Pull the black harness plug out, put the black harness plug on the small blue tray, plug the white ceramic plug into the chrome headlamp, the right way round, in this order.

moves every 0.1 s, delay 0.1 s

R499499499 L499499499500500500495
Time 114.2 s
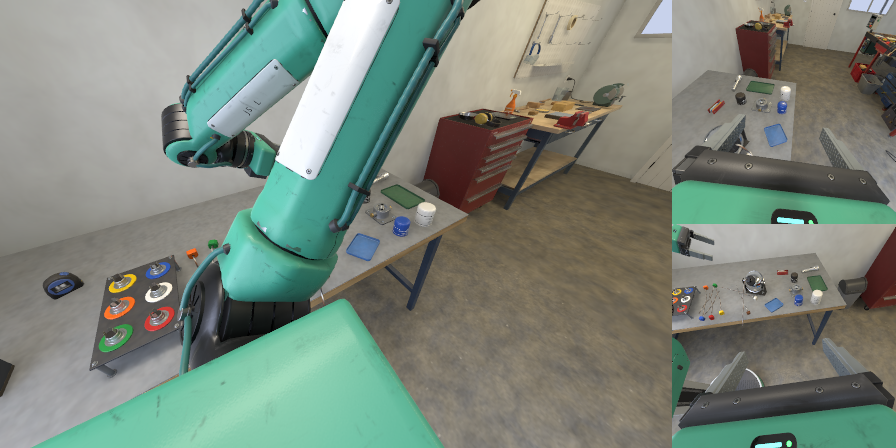C539 R602531285467563570586489550110e632566186 L483551369572544554557507418110e520480322

L499501503497498501500e505501495
L499503508493494502493e508500487
L499504512490490503500e510499480
L498505515488488503494e513501482
L498507516487487504500e521511491
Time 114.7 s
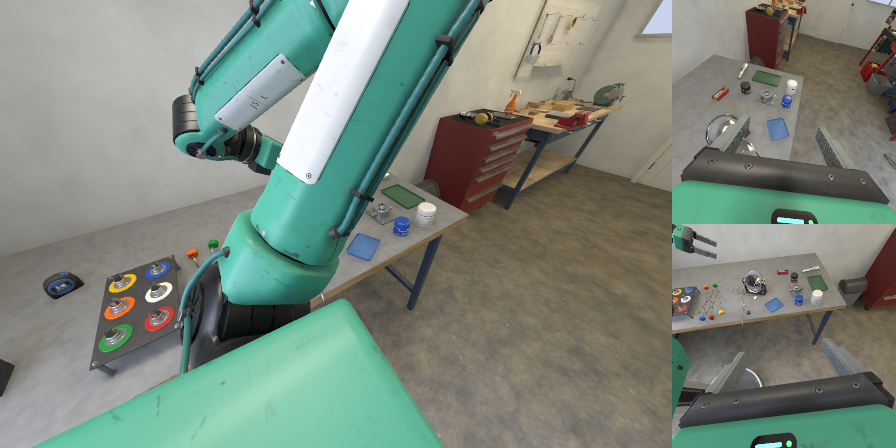C539 R602531285467563570586489550110e632566186 L483553373565552555565499424092e523479317

L498510517487487504493
L498512517488486504500
L498514517489486504493
L498515516489486504500
L497516516489485504494
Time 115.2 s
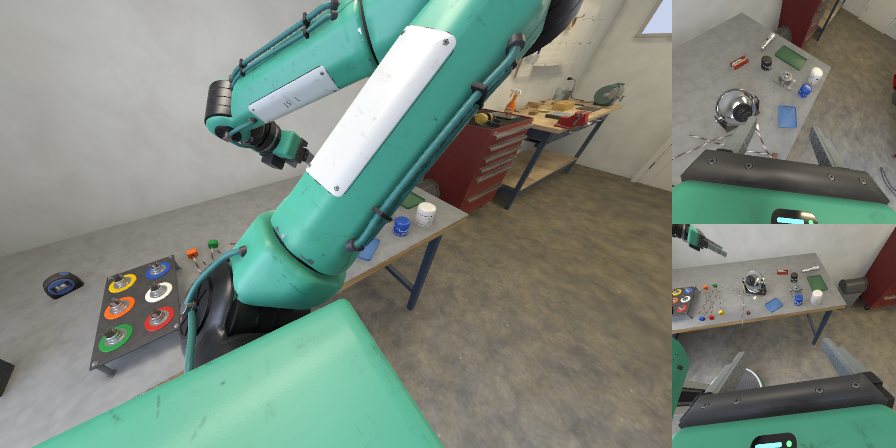C539 R602531285467563570586489550110e632565186 L482561384544571554584488447078e537490318

L497519516490484504500
L497521516491484504494
L498523516492484504500
L498524516492484504496
L497526515492484504500
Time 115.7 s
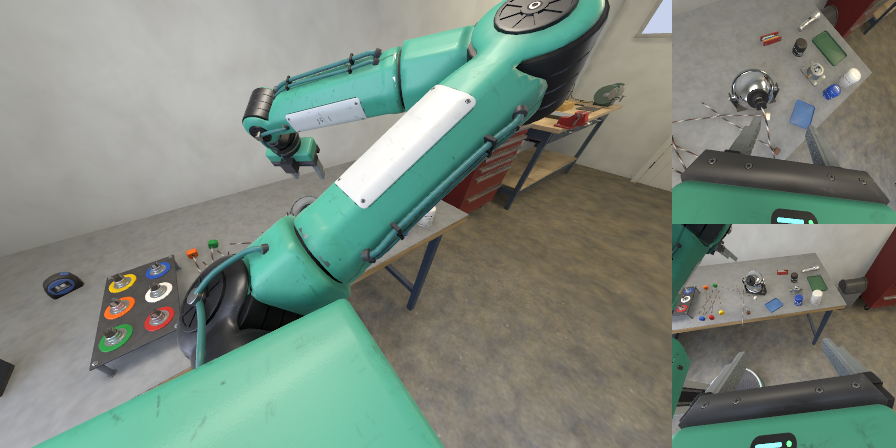C539 R602531285467563570586489550110e632565186 L481572392524583551596488474062e547503322

L497527515493483505500
L497529515494483505500
L498532515494483505500
L497535516495484505500
L497537517496486505497e509536510
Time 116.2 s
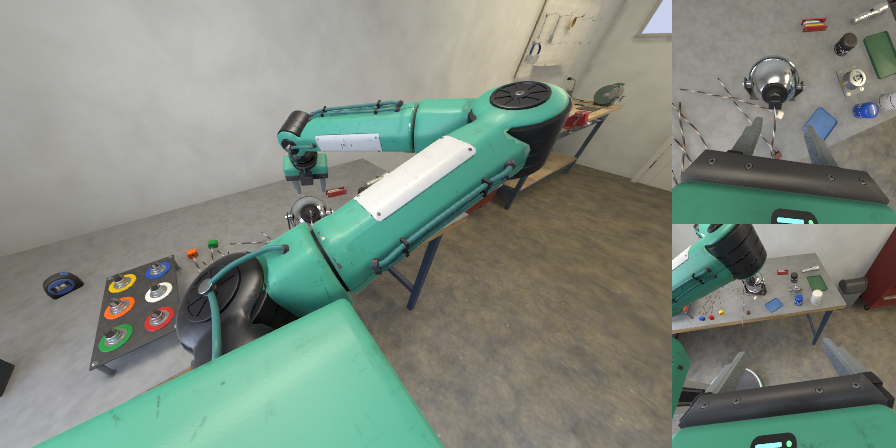C539 R602531285467563570586489550110e632565186 L480589401500590543600496507062e556522327

L496536516497490503497e506530511
L496532513499494502500e501524512
L497524510e500518509
L498515506
L499507502
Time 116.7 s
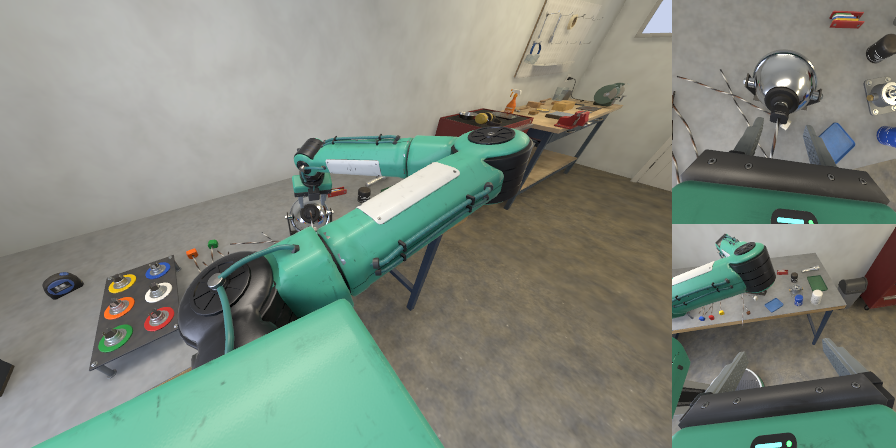C539 R602531285467563570586489550110e632565185 L479606409491591539598501521059e558537334

L499502500
L499500500
hold
hold
hold
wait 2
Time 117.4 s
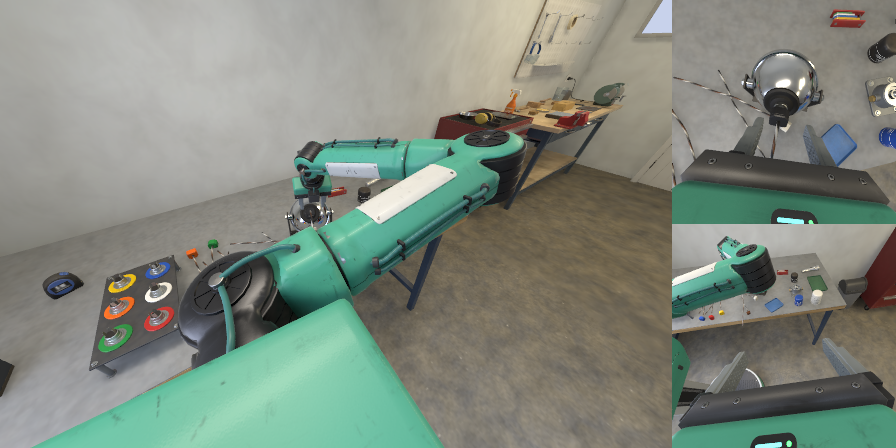C539 R602531285467563570586489550110e632565186 L478607410491591540598501521059e557538335

L499498498
hold
L499499498
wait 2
L495507502500501499497
L492516505500502499495
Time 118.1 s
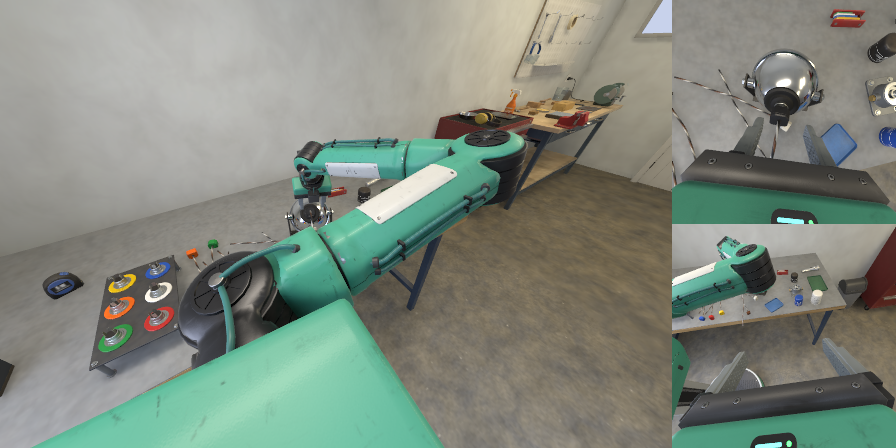C539 R602531285467563570586489550110e632565186 L478608410491591540598500520056e556539336

L492521508
L495521508
L497517506
L498512505501500500500
hold
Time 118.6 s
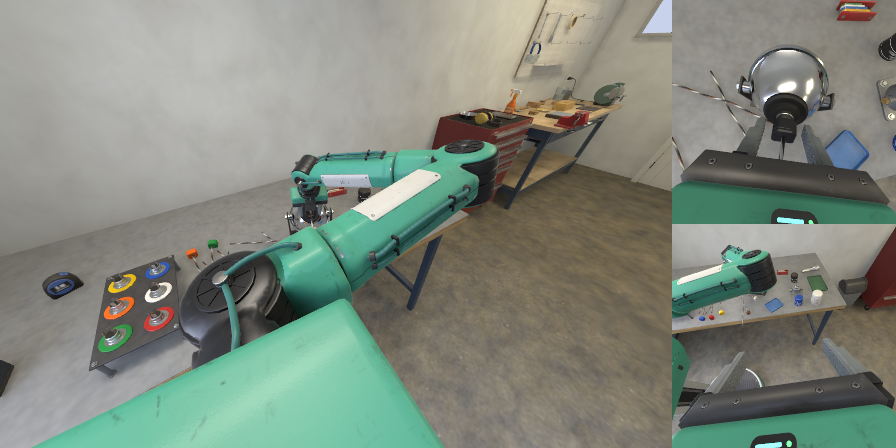C539 R602531285467563570586489550110e632565186 L475618414492591540598500519054e554544341

hold
hold
L499499499500500500460
L499500499500500500460
L500500499500500500460
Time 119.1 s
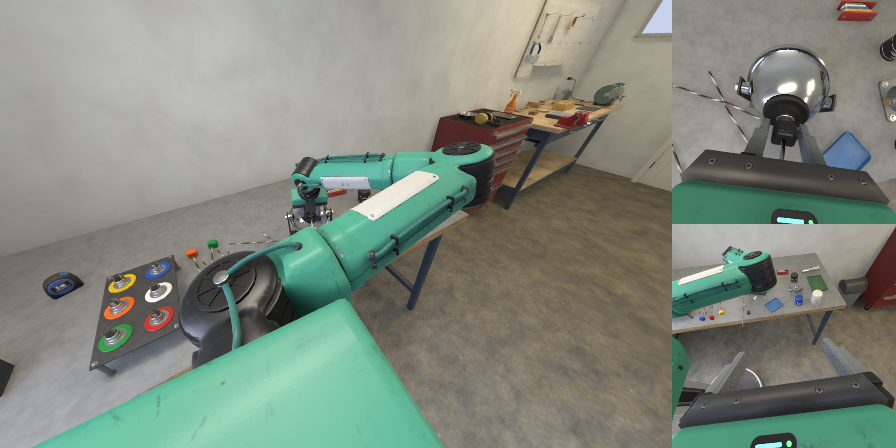C539 R602531285467563570586489550110e632565186 L475619414492591540598500519031e554545342

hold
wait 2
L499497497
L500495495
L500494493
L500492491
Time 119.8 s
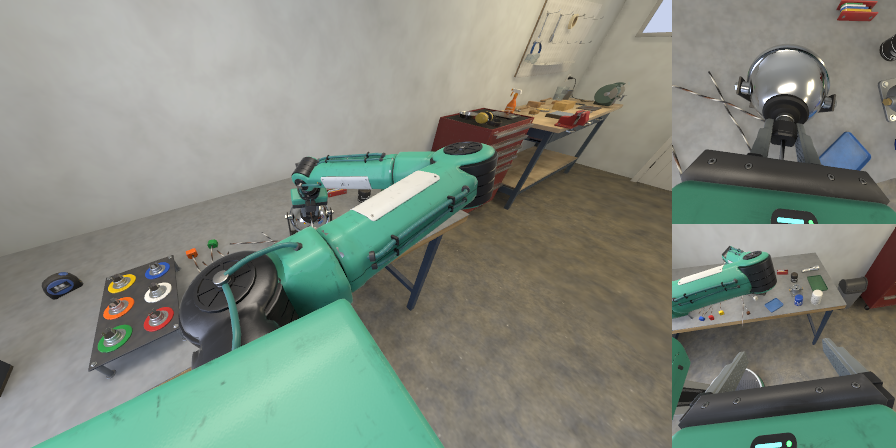C539 R602531285467563570586489550110e632565185 L476619413492591540598500519031e554545341

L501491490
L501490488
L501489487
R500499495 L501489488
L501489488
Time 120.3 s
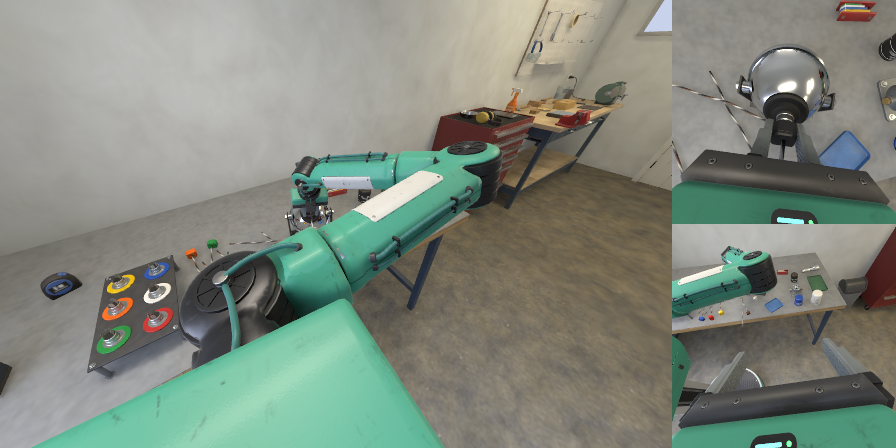C539 R602531284467563570586489550110e632565184 L476618411492591540598500519031e555544339

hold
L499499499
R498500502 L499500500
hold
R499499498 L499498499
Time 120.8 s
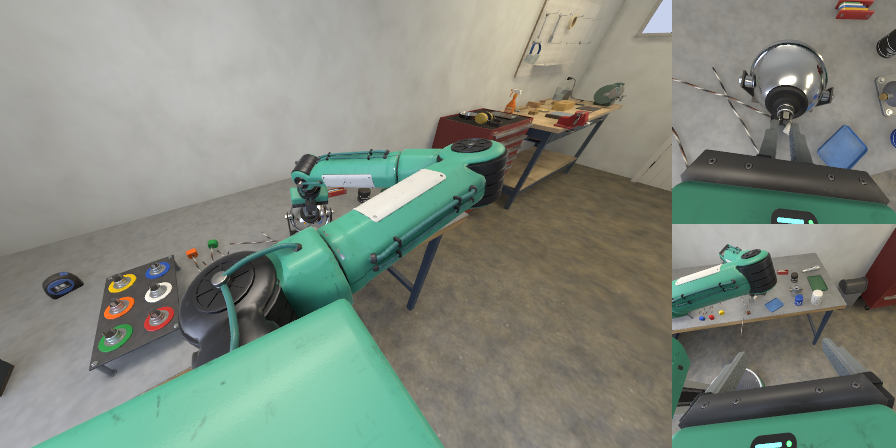C539 R602532285467563570586489550110e632565185 L476616410492591540598500519017e556542339

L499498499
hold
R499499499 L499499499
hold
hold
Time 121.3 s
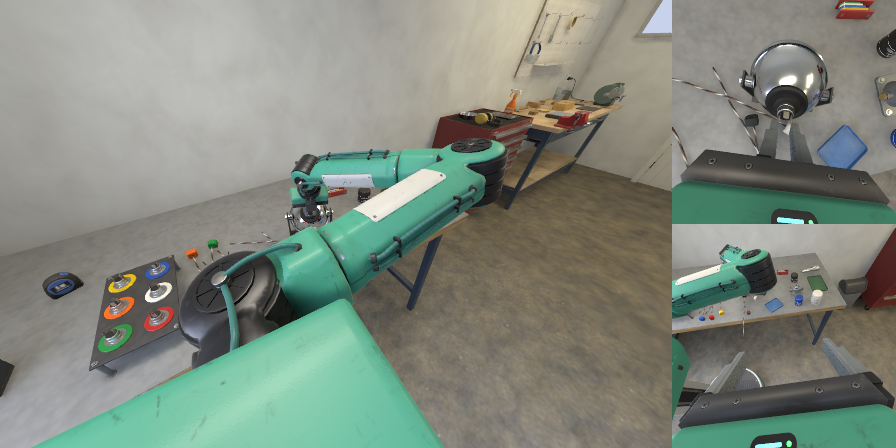C539 R602531285467563570586489550110e632565186 L476616410492591540598500519017e556543339

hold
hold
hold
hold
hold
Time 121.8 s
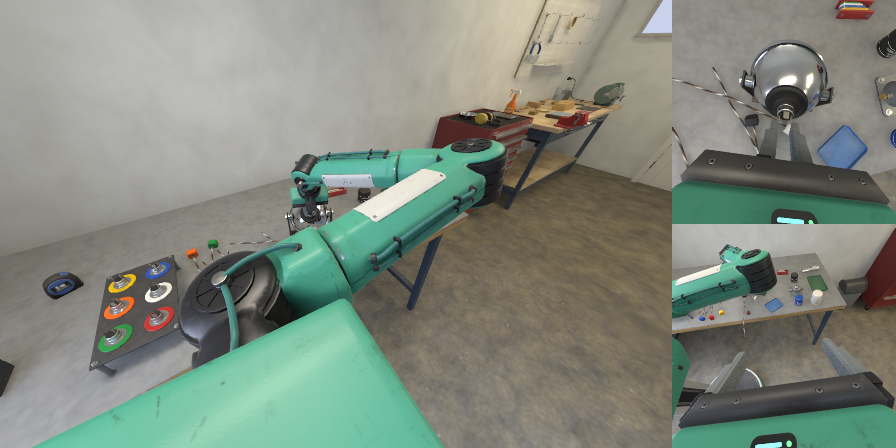C539 R602531285467563570586489550110e632565186 L476616410492591540598500519017e556543339

hold
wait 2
L498498491500499500517
L496498484501498500523
L489505479502494501500
L483516480503489501504
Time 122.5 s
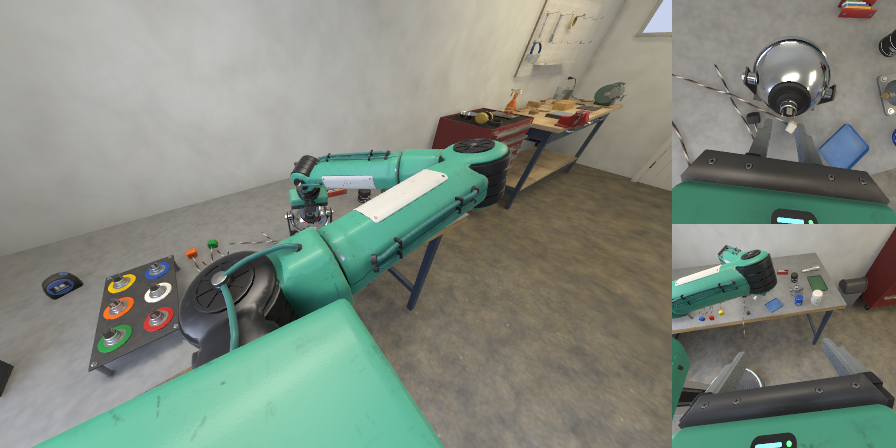C539 R602531285467563570586489550110e632565185 L476616407492591540598500520040e557542337

L478526483503486501500
L476530485503485501503
L479532490503487501500
L483532495502491501500
L488529501501495501500
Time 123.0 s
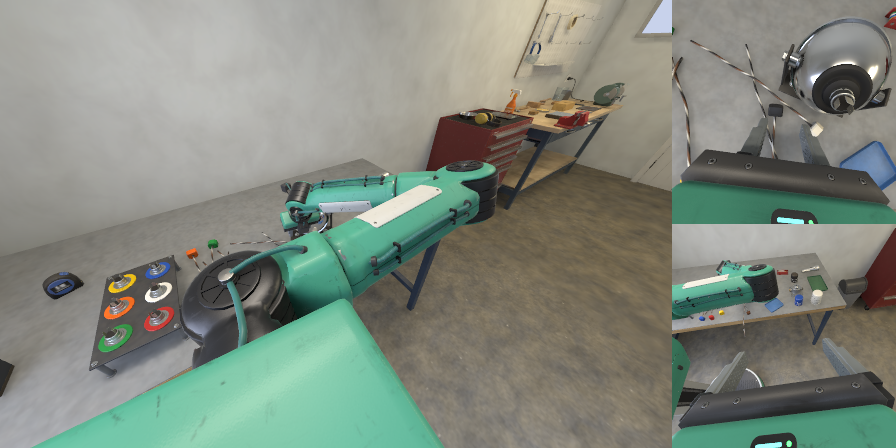C539 R602531285467563570586489550110e632565186 L465629399480589542590500543047e557554340

L492525504
L495518504500499500500e498518503
L497511502e499512501
L499505501
L499502500
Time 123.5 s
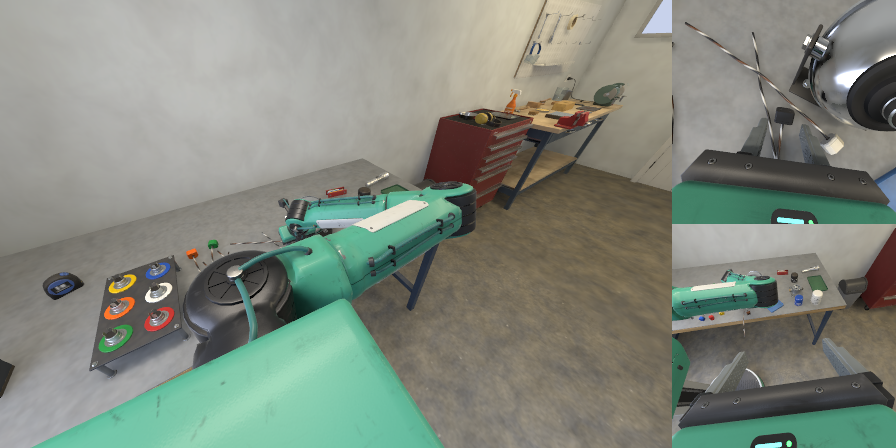C539 R602532285467563570586489550110e632566186 L461642401477588541588501547047e554565344

hold
hold
hold
L498505502
L496512505
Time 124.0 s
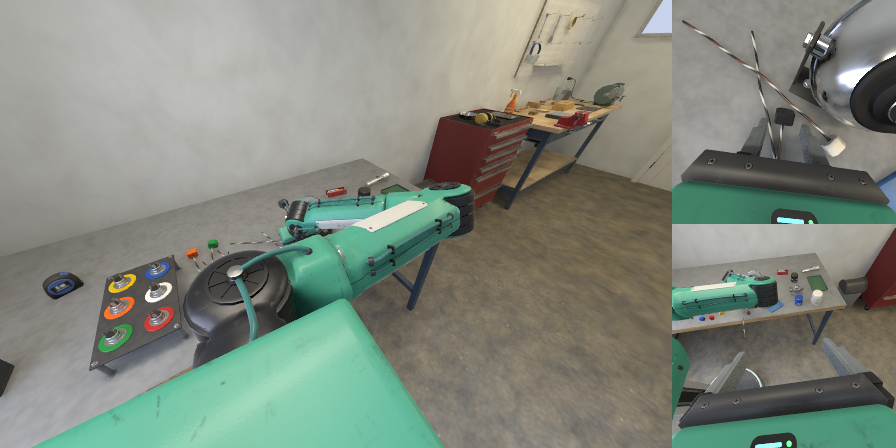C539 R602531285467563570586489550110e632565186 L461643401477588541588501547047e554565344

L495516508500501500500
L495517508
L496514506
L497509504
L498504502
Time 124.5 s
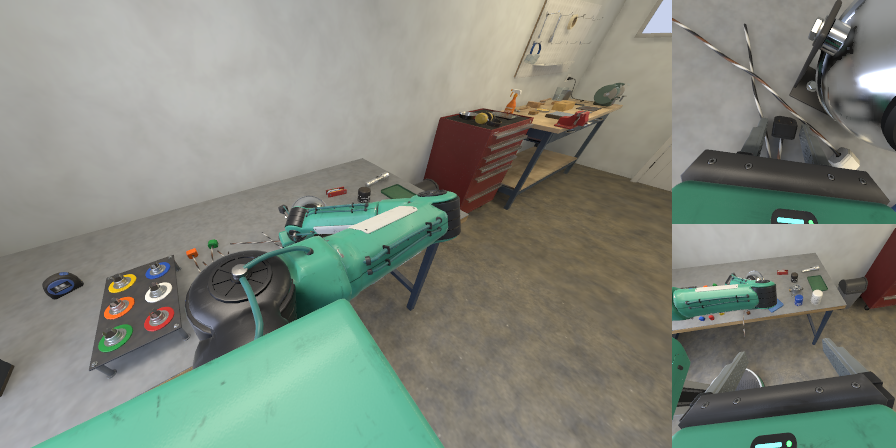C539 R602531285467563570586489550110e632565186 L459651405477588541588501547047e551571347

hold
L499501500500500500460
L499501500500500500460
L500501499500500500460
L500501499500500499490
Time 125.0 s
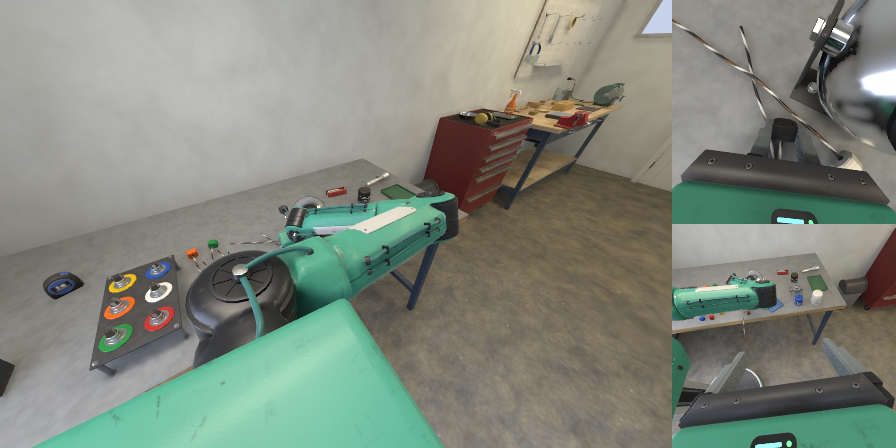C539 R602531285467563570586489550110e632566186 L458652406476588541588502547031e551572348

L500501499500500499490
L500501499500500499490
hold
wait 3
L502492498
L503481495
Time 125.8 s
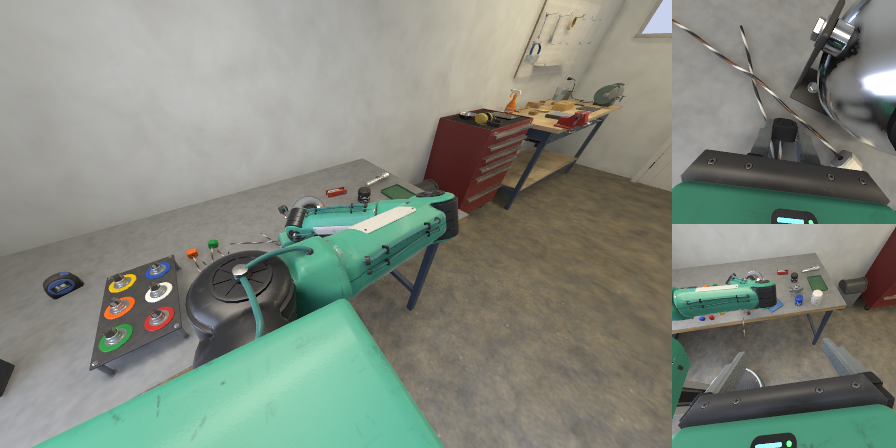C539 R602531285467563570586489550110e632565186 L458652406477588541588501547031e551572348

L504470491500502500500e509482491
L508462488500504500500e511478487
L514457484500507500500
L519456482499511500500
L526461486498515501500
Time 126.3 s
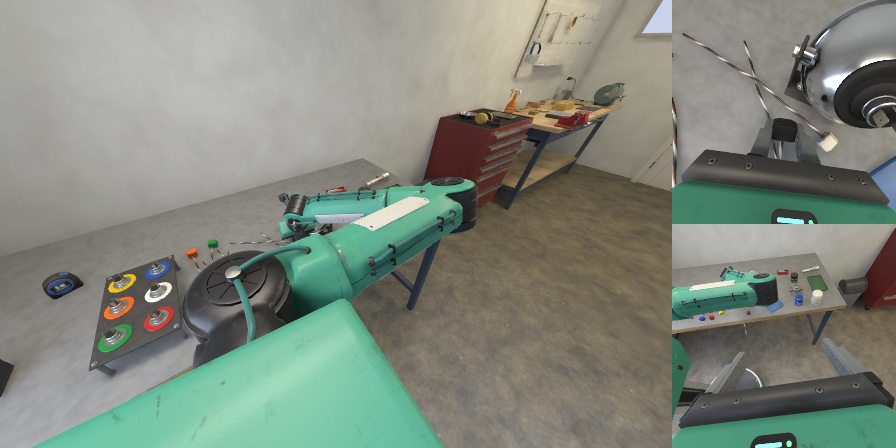C539 R602531285467563570586489550110e632565186 L463635401480588543591501541031e555561342

L533468493498517501500
L537476500498518500500
L539483505498519500500
L538488507498519500500
L538491506498519500500
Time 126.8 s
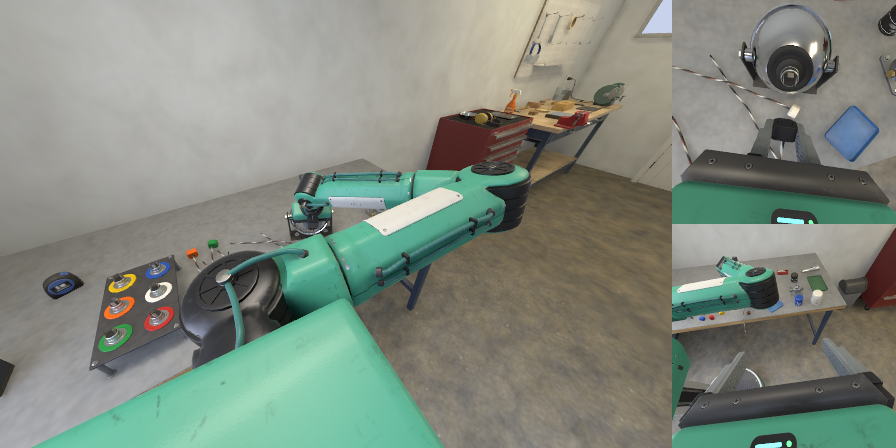C539 R602531285467563570586489550110e632565186 L481620398493590544599503510031e562548329

L537496506498519500500
L536500507498519500500
L535504507498519499500
L535508507498519499500
L534512507498518500500
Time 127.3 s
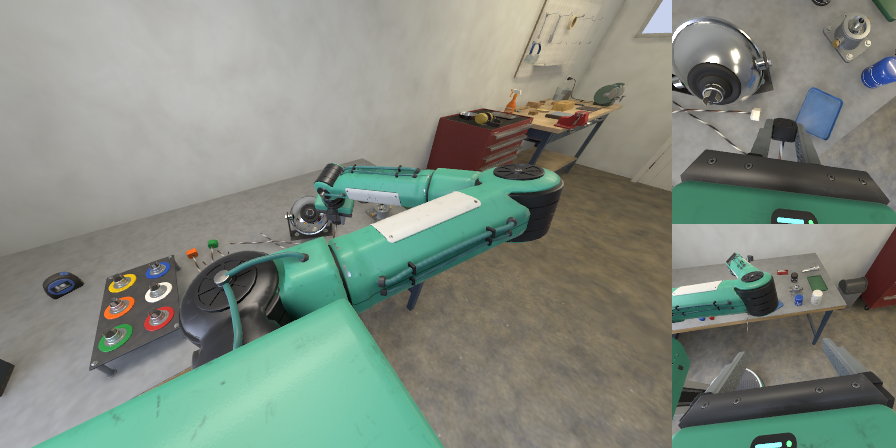C539 R602531285467563570586489550110e632565186 L501619402508591540597503474031e565546322

L533514507498518500500
L533516506498519500500
L532518506498519500500
L528524506499516500500
L521530504499512499500
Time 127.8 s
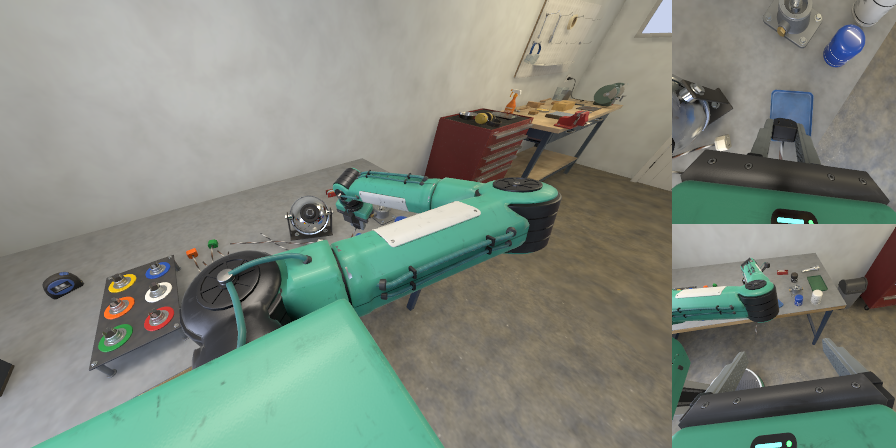C539 R602531285467563570586489550110e632565186 L522629407521593530579501439031e566554321

L513533502499508499500
L506532501
L501529500500501500500
L499524499
L499517499
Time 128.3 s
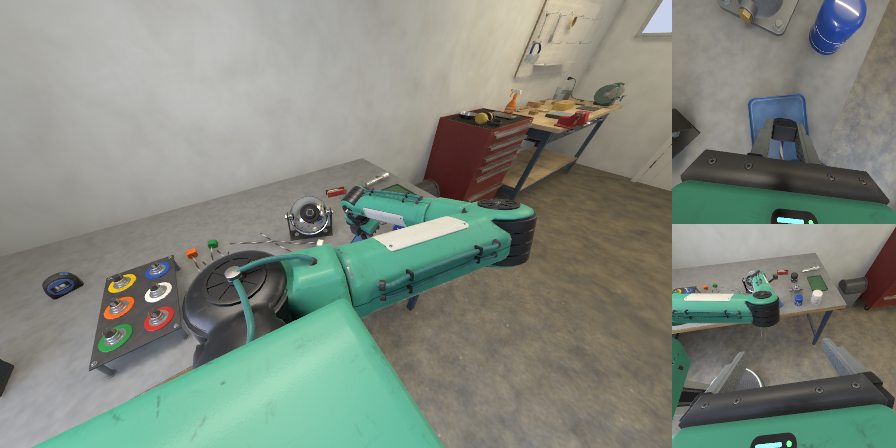C539 R602531285467563570586489550110e632565186 L527645408524593526573500432031e566563323

L499511499
L499506499
hold
hold
hold
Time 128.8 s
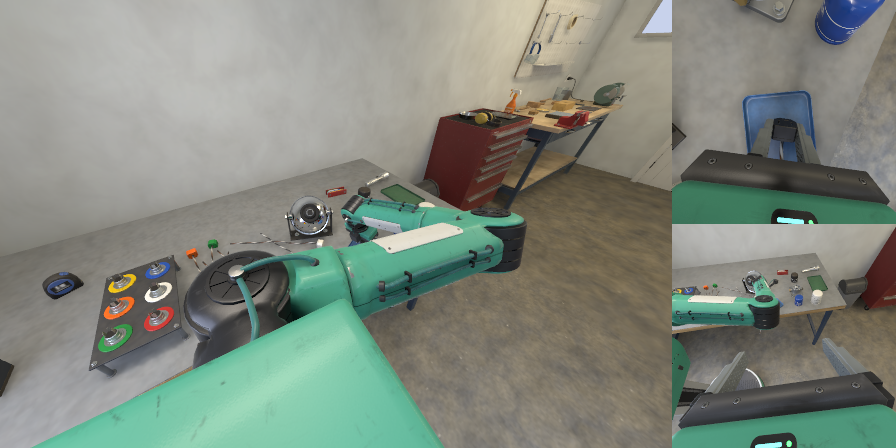C539 R602531285467563570586489550110e632565186 L527651408524593526573500432031e565567323

hold
hold
hold
hold
L499490499
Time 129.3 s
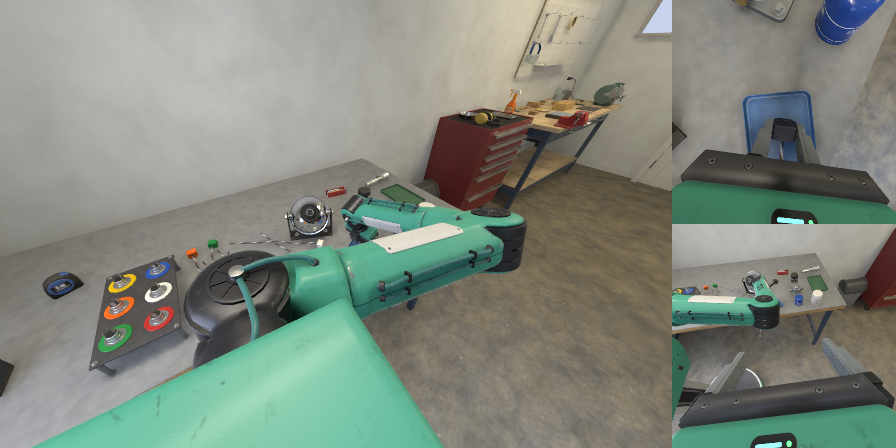C539 R602531285467563570586489550110e632565186 L527651408524593526573500432031e565567323

L499480499
L498470499500501500500
L497462499
L496454499500502500500
L494449498500503500500
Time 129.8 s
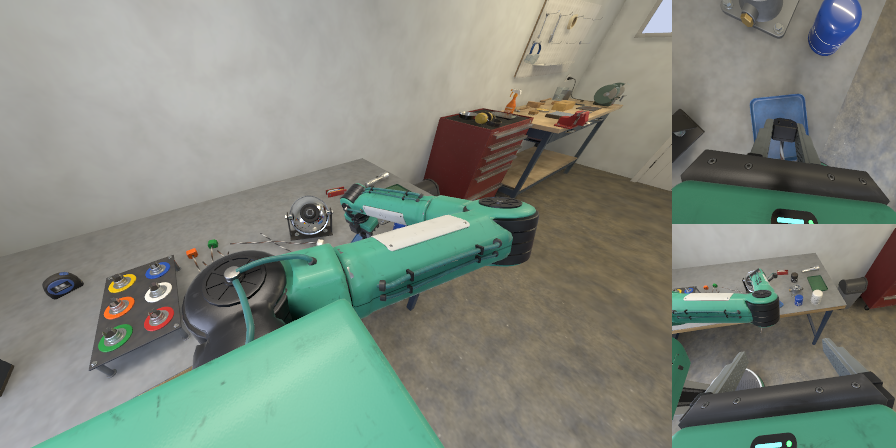C539 R602531285467563570586489550110e632565186 L527639408525593526572500431031e566559322

L494447498500503500500
L494447498500502500500
L494447498500502500500
L494447498500503500500
L494447498500503500500
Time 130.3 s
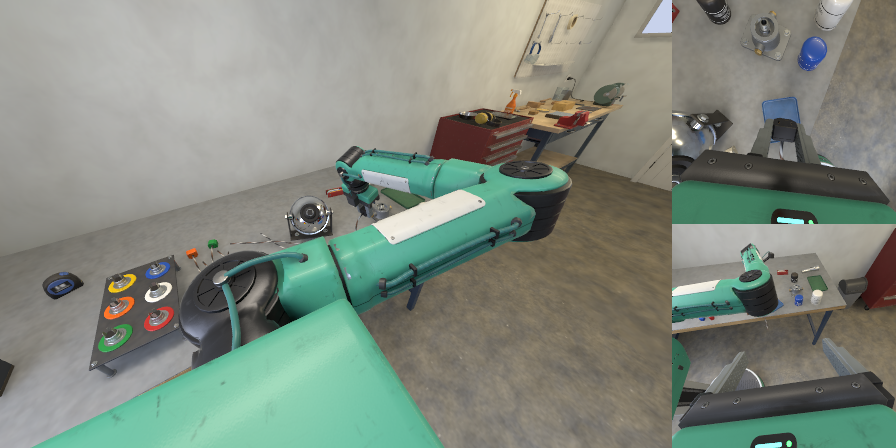C539 R602531285467563570586489550110e632565186 L524610407526593525569501428031e565543320

L493448497500503500500
L489449493500503500500e492470497
L483451489500504500500e491470497
L476457484500504500500e490473498
L470464479499504500500e490475499
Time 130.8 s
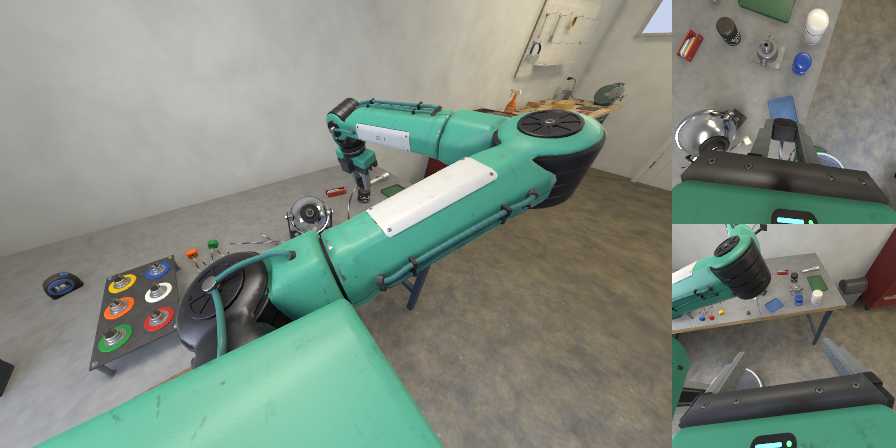C539 R602532285467563570586489550110e632565186 L519582404527593524564501424031e561527319

L465472475499505500500e489477501
L462480473500505501500e489481503
L466488476500504501500e491485503
L473492480499503500500
L481496486499502500500
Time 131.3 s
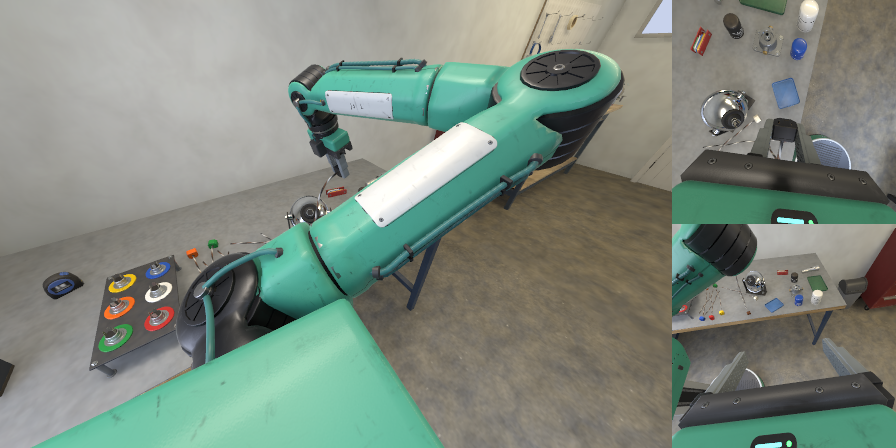C539 R602531285467563570586489550110e632565186 L501569392529593522558501418031e555514319

L488498491500502500500
L494498495
L497498497
L498499498
hold
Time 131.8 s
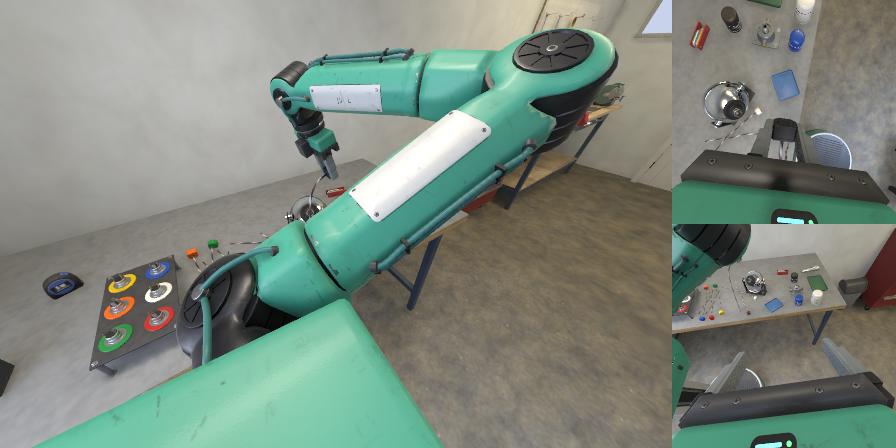C539 R602531285467563570586489550110e632565186 L496567387530593520556500417031e553511321

hold
hold
hold
hold
hold
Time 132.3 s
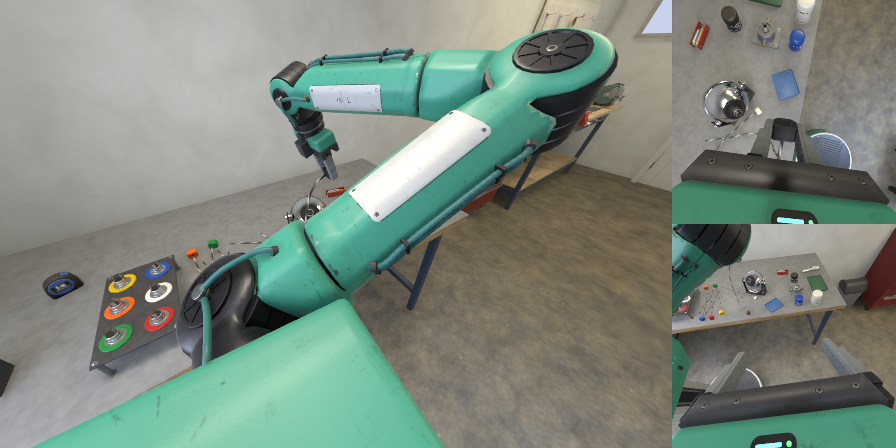C539 R602531285467563570586489550110e632565186 L495567387530593520556500417031e553511321

hold
hold
hold
hold
hold
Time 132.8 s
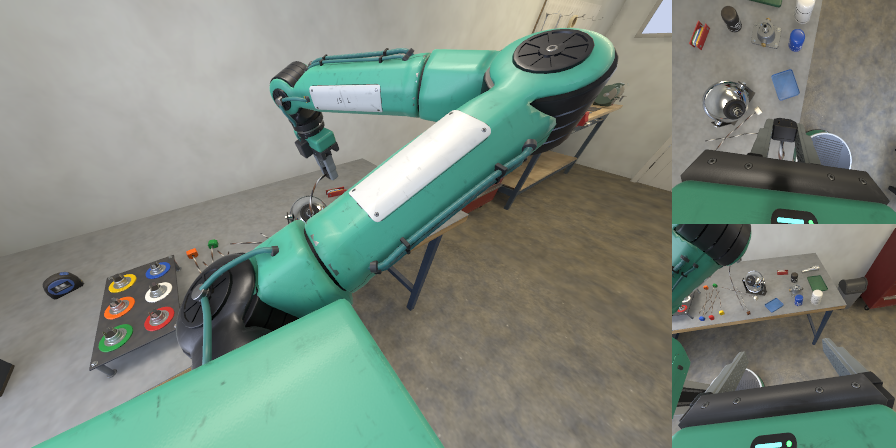C539 R602531285467563570586489550110e632565186 L495567387530593520556500417031e553511321

hold
hold
hold
hold
hold
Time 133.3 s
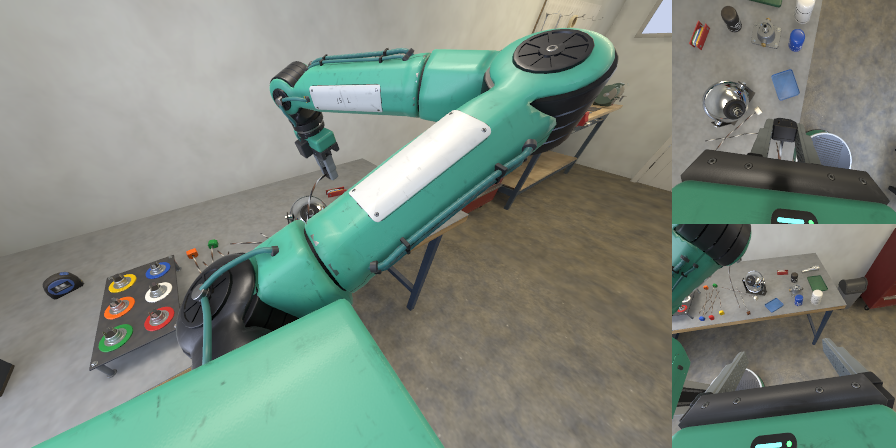C539 R602531285467563570586489550110e632565186 L495567387530593520556500417031e553511321

hold
hold
hold
hold
hold
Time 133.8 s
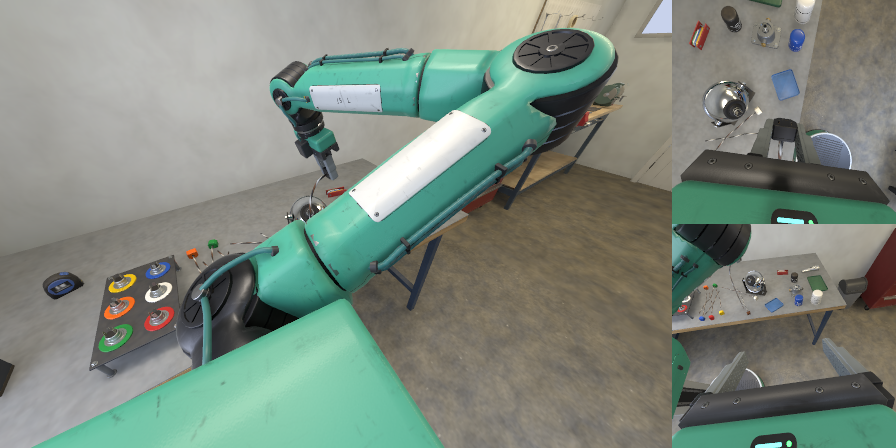C539 R602531285467563570586489550110e632565186 L495567387530593520556500417031e553511321

hold
hold
hold
hold
hold
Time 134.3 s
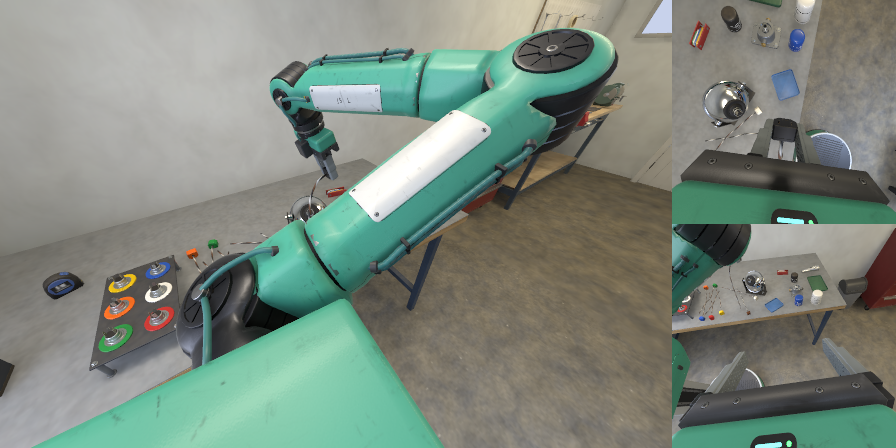C539 R602531285467563570586489550110e632565186 L495567387530593520556500417031e553511321

hold
hold
hold
hold
hold
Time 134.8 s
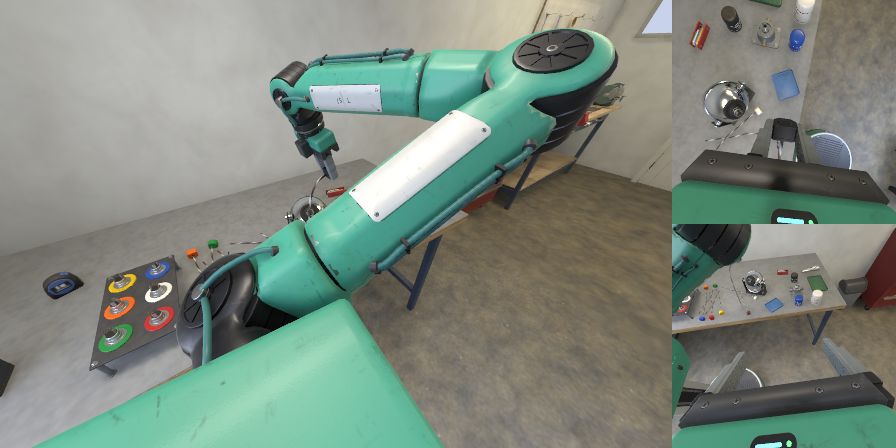C539 R602531285467563570586489550110e632565186 L495567387530593520556500417031e553511321

hold
hold
hold
hold
hold
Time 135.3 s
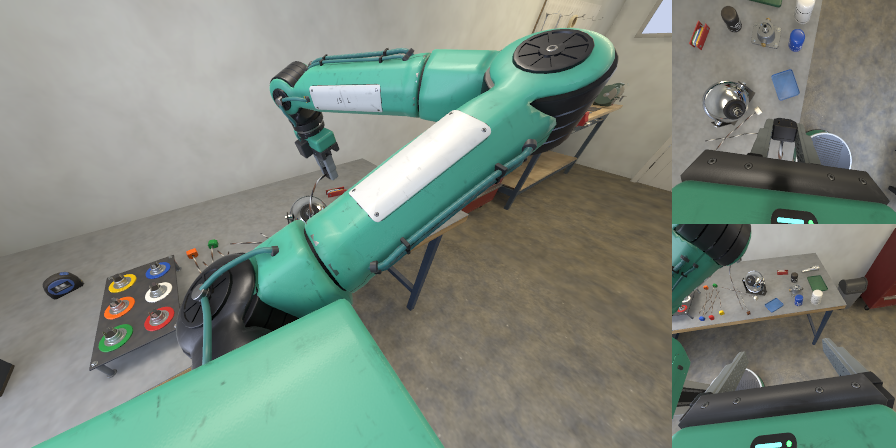C539 R602531285467563570586489550110e632565186 L495567387530593520556500417031e553511321

hold
hold
hold
hold
L493504495
L486510491
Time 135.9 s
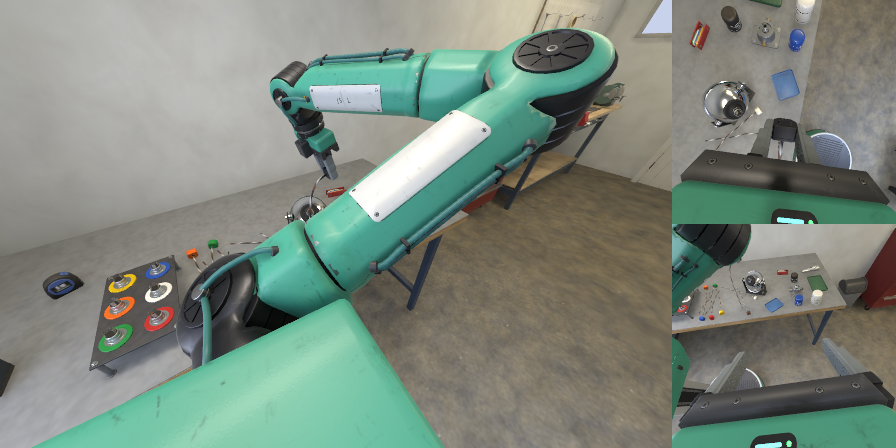C539 R602531285467563570586489550110e632565186 L495567387530593520556500417031e553511321

L480516487501500499500
L479521486501500498500
L494528496
L513534508e511520503
L527534517499500501500e518526496
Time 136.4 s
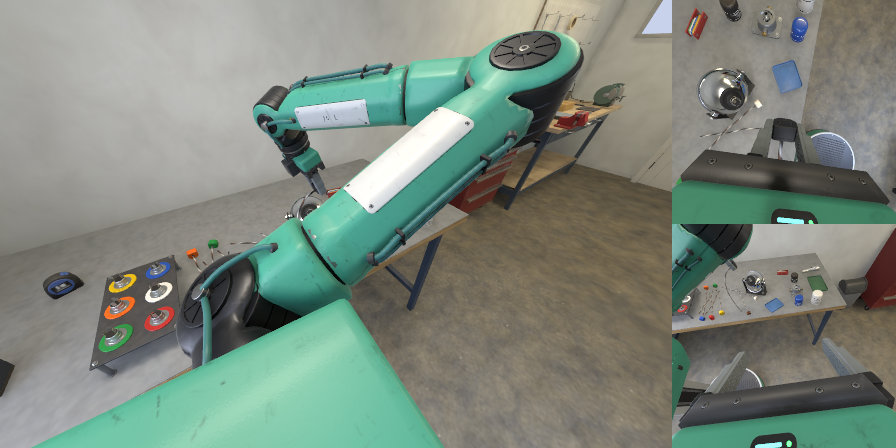C539 R602531285467563570586489550110e632565186 L489578383532592522556500417031e551512327

L534531521e518527493
L535529522500500501500e516526492
L534528521
L533529521
L532532521
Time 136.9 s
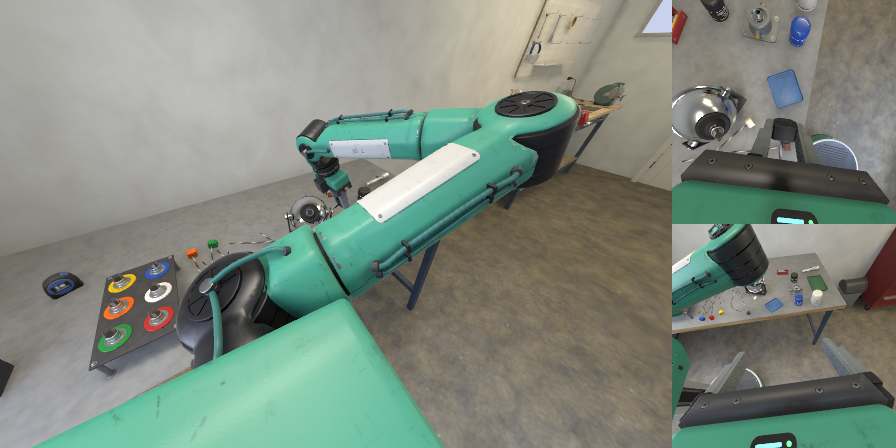C539 R602531285467563570586489550110e632565186 L508597395530593520555500417031e560528324

L530536519500500500500
L527539517
L523541514500500501500
L519543512
L516544510
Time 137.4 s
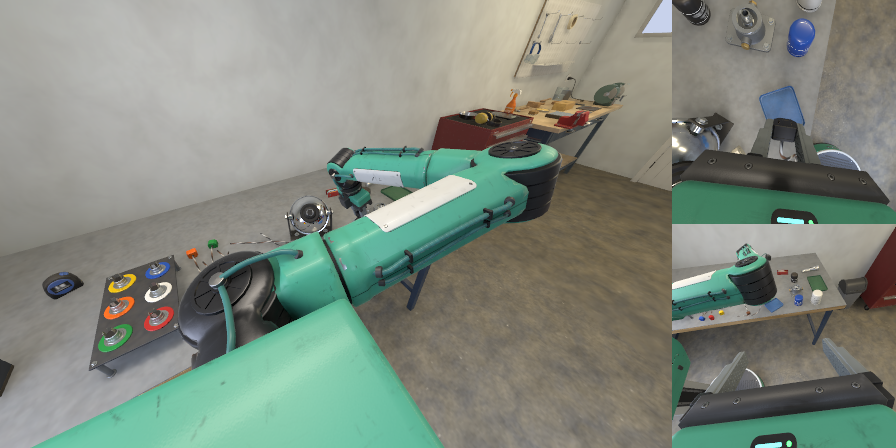C539 R602531285467563570586489550110e632565186 L521617404529594519555500417031e563541325

L512544508
L509542506e500524506
L506539504
L503533502500500500500
L500527500
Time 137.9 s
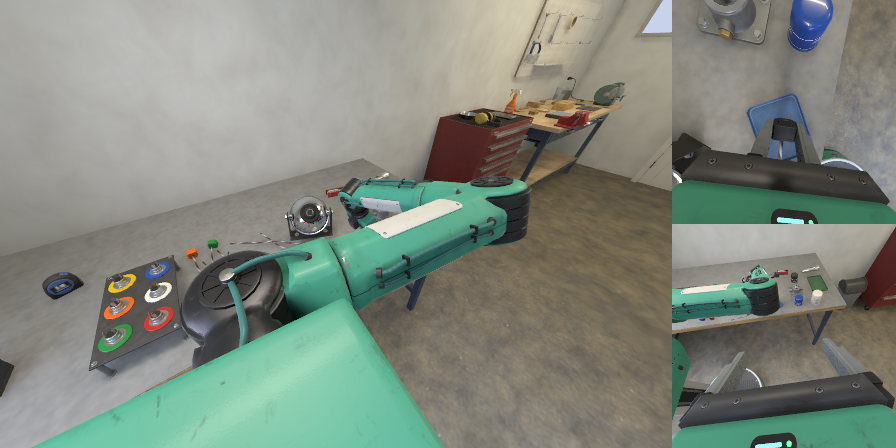C539 R602531285467563570586489550110e632565186 L528641409529594519555500417031e563555328

L500519499
L500512499
hold
L499501499
hold
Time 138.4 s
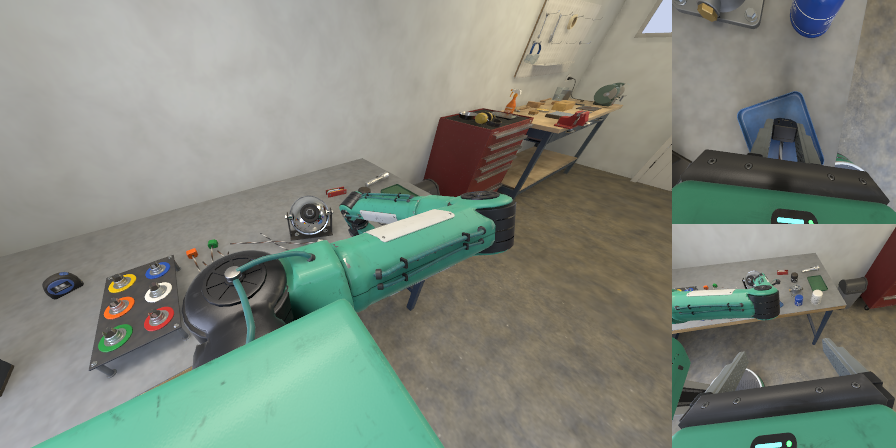C539 R602531285467563570586489550110e632565186 L528651409528594519555500417031e563562329

L499499499
L499499499500500500523
hold
hold
hold
